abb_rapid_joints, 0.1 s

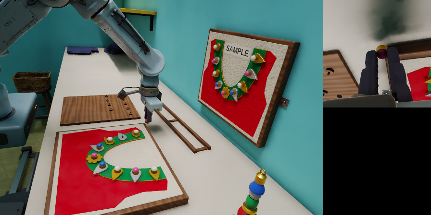R joints 37 48 30 94 -45 53 -10, 590 -167 43, 1 0 -100, 4 -100 0, 12. Torso joints 480. Base. Camera 370 -805 385, 36 84 -41, 93 -36 8
MoveAbsJ [36.6,48.3,29.6,94.2,-44.8,53.2,-9.8], vmax, fine, tool0;
g_MoveTo 12.3;
Set_torso [479.9];
Set_base [0.0,0.0,0.0];

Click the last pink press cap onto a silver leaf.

MoveAbsJ [38.0,45.1,29.7,95.1,-42.9,55.0,-9.0], vmax, fine, tool0;
g_MoveTo 0.3;
Set_base [0.1,-0.1,0.0];
